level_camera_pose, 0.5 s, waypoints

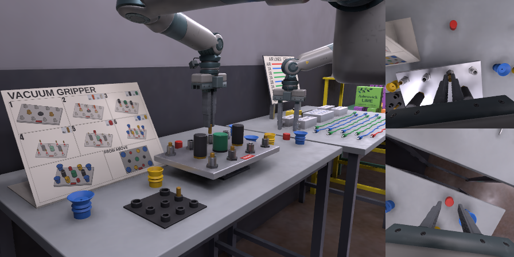R 411 286 1346, 0 100 0, 86 0 -50, 52. L 55 209 1053, 0 100 0, 68 0 74, 10. Base. Camera 340, 0 21 98, 100 0 0
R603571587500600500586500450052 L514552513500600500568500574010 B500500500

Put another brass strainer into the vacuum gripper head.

L514555513500600500568500574000
